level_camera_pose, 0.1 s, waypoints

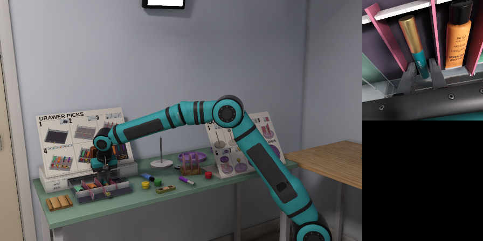R -375 591 1531, -15 95 27, -87 0 -48, 25. Base. Camera 618, 0 20 98, 100 2 0
R406648633485595527413500452025 B500500500

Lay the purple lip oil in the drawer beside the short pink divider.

R406643633485595528413500452025
